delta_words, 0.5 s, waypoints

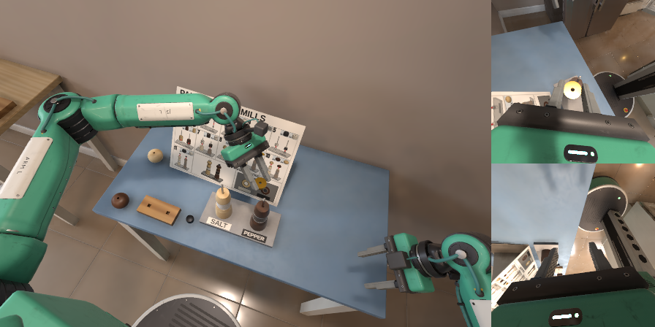R 317 625 109, -50 86 1, -1 0 -100, 60. L 63 578 317, 44 70 -56, -78 0 -62, 32. Base. Camera 806, 4 84 54, 100 -4 0

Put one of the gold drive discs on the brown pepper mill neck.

R right 0 L right 10 down 4 near 36 close 14 B500500500
